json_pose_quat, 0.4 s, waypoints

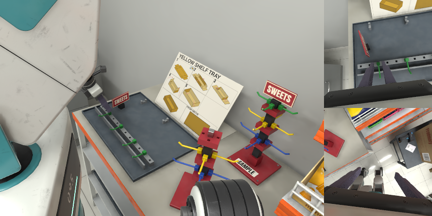R 334 -133 276, 0 0 -100, -17 -98 0, 128. L 166 728 72, 36 18 -91, 44 -90 0, 30. Base. Camera 239 -263 763, 16 80 -58, 99 -17 4
{"right": {"position": [0.334, -0.133, 0.276], "rotation": [0.001, -0.996, 0.088, -0.001], "gripper": 0.128}, "left": {"position": [0.166, 0.728, 0.072], "rotation": [0.048, -0.953, -0.221, -0.202], "gripper": 0.030}, "base": [0.000, 0.000, 0.000]}

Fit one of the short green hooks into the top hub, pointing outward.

{"left": {"position": [0.167, 0.727, 0.051], "rotation": [0.049, -0.953, -0.220, -0.202]}}
